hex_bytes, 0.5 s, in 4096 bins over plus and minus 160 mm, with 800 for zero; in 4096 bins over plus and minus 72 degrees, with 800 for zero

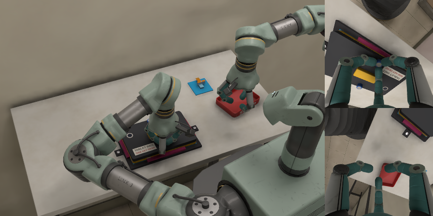R 246 959 957, 0 100 0, -39 0 92, 30, tips 0 -23 133, 20 11 132, -20 11 132. L 15 1042 853, 0 100 0, -6 0 -100, 12, tips 0 14 132, 13 -7 133, -12 -7 132. Base. Camera 1081, 1 72 70, 100 -1 0

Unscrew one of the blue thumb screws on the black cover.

800800800800800800C9D800800800800800800800800800800800800800800800D0E80086D81086F7BA81178C7C181C800800800
